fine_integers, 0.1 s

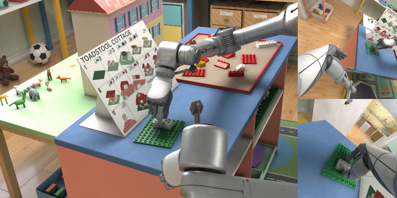R 642 -136 27, 3 1 -100, 50 86 3, 13, tips 15 31 133, 20 72 135, 7 48 68, -11 47 60. L 602 299 176, -53 -63 -57, -83 25 50, 104, tips 9 10 133, 25 -112 135, 6 -113 135, -11 -113 131. Base. Camera 719 974 716, -3 -88 -48, -100 7 -7
64181,-13552,2667,8118,30103,321,1256,1550,3144,13324,1976,7215,13523,688,4826,6799,-1081,4687,6042,60230,29886,17638,15042,-15795,1196,10370,876,994,13308,2490,-11245,13485,650,-11257,13531,-1136,-11314,13132,0,0,0

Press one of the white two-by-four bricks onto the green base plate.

64102,-13619,1504,8136,30179,224,0,1747,5275,12619,2056,4995,12751,688,4752,6846,-1080,4694,6044,60330,29856,17609,15036,-15780,1183,10370,877,991,13309,2492,-11246,13485,650,-11256,13531,-1137,-11314,13133,-9,-2,5
